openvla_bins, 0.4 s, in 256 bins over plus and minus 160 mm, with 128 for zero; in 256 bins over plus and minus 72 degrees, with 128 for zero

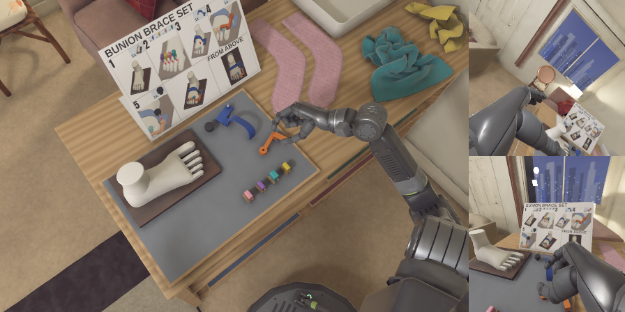R 117 -58 980, -64 52 56, -55 -82 13, 16, tips 15 25 124, 15 68 125, 6 44 74, -10 40 66, -22 39 60. L -304 295 570, 38 -73 57, 92 34 -17, 96, tips 15 12 123, 21 -106 124, 4 -106 125, -13 -107 122, -28 -104 102. Base. Camera 1019, 0 -41 -91

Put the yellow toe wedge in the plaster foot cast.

157 148 145 121 140 117 44 128 128 128 128 128 128 128 128 128 128 128 128 128 128 128 128 128 128 128 128 128 255 128 128 128 128 128 128 128 128 128 128 128 128 128 128 128 128 128 128
